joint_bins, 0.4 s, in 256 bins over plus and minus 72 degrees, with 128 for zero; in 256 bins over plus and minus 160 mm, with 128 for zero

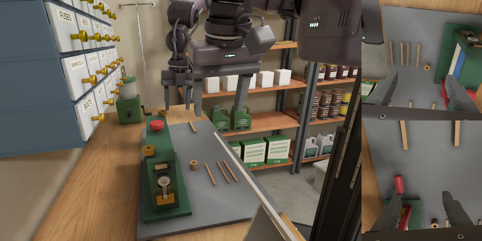R joints 108 35 -120 99 -64 8 -117, 517 -156 157, 10 5 -99, -99 -1 -10, 60. L joints 111 47 -105 107 -72 20 62, 475 145 246, 0 -26 -97, 100 0 0, 70. Torso joints 844. Base. Camera 596 495 371, -12 -92 -38, -99 16 -7

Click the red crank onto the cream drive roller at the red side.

111 126 128 102 147 139 111 84 128 128 128 128 128 128 128 163 128 128 128 128
